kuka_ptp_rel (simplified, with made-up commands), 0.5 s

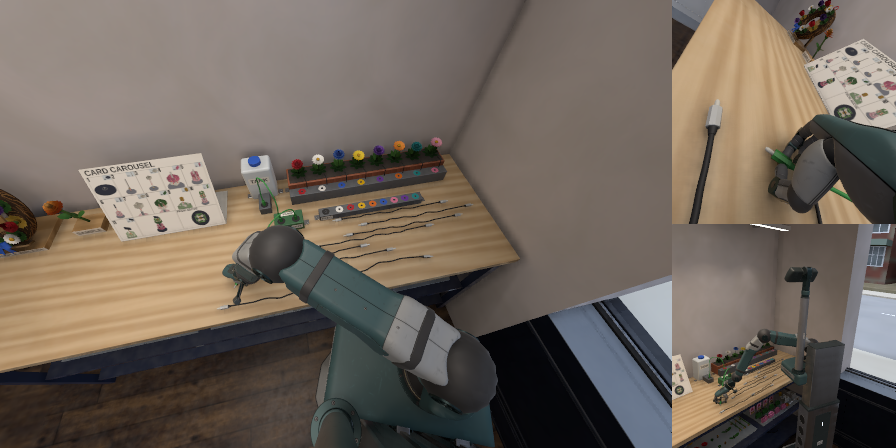R joints -70 71 84 -12 -3, 264 596 -3, 3 -1 -100, 31 95 0, 3, tips 18 33 106, 18 59 107, 7 44 71. Torso joints 775. Base. Head 10 57. Camera 9 185 893, 53 9 -84, 17 -99 0

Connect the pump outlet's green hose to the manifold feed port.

PTP_REL {A1 0.98, A2 0.57, A3 2.36, A4 -6.99, A5 13.37}
GRIP(0.0)
SET_index({index_x 1.0, index_y -0.9, index_z -0.1})
SET_middle({middle_x 0.1, middle_y 0.1, middle_z -4.0})
